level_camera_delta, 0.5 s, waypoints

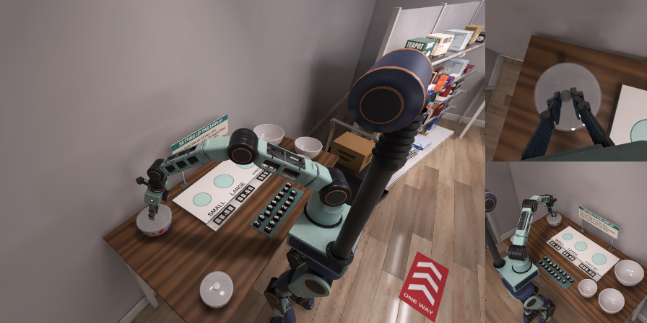R -398 831 669, -31 95 3, 11 0 99, 23. Base. Camera 944, 0 62 78, 100 -1 0

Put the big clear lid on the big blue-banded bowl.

R501508500500500500491 B500500500
